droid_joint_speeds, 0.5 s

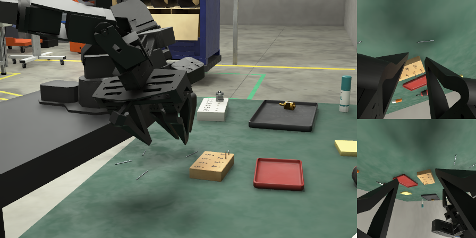R joints 42 37 63 16 52 -50, 492 -21 935, 21 48 -85, -98 12 -17, 66. L joints 46 23 94 -22 58 28, 429 184 881, 30 14 -94, 44 86 27, 30. Camera 820 -691 1162, -40 88 -26, 91 41 -1

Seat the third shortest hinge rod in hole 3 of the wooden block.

[0.00, 0.00, 0.00, 0.00, 0.00, 0.00, 0.00, 0.11, 0.13, -0.19, 0.29, 0.73, -0.88, 0.56]
